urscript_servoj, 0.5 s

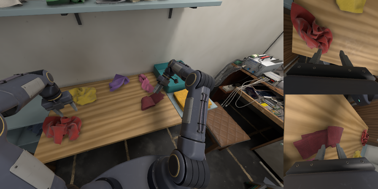R joints 20 52 4 51 11 96 -36, 551 -280 860, -23 62 -75, -27 70 66, 36. L joints -34 24 -46 90 -2 69 6, 467 276 941, 0 0 -100, 25 -97 0, 60. Torso joints 409. Base. Camera 50 -23 1422, 65 -19 -73, -28 -96 0
servoj([0.3531, 0.9041, 0.0766, 0.8925, 0.1850, 1.6749, -0.6273]) # right
rq_move(171) # right
servoj([-0.5917, 0.4273, -0.8101, 1.5713, -0.0422, 1.2071, 0.0991]) # left
rq_move(115) # left
set_torso([0.409])
set_base([0.000, 0.000, 0.0000])

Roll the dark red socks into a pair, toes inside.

servoj([0.2111, 0.7302, 0.0068, 1.1060, 0.0353, 1.4633, -0.5501]) # right
rq_move(138) # right
